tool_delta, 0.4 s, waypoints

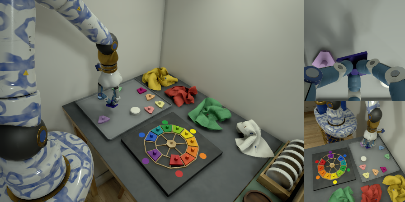R -134 539 666, 0 100 1, 98 -1 19, 7, tips 0 -11 146, 10 6 146, -11 6 146. Base. Camera 611, 4 62 78, 100 -6 0

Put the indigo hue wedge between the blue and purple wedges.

R413551500500499464493t500508496i489493494m511494494 B500500500
